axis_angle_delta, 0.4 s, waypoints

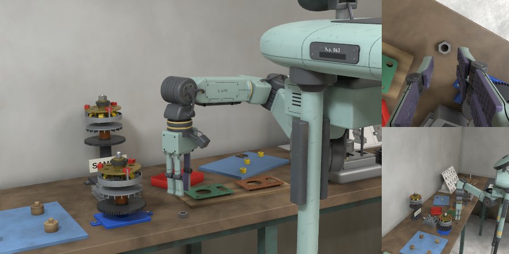R 502 201 885, 1 1 -100, -34 94 0, 32. Base. Camera -822 1003 1377, 83 -52 -21, -54 -84 -3

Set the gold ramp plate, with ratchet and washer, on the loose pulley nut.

position: 2.2 3.6 11.1; rotation: -0.02 0.04 -1.00 10.4; gripper: 7.2
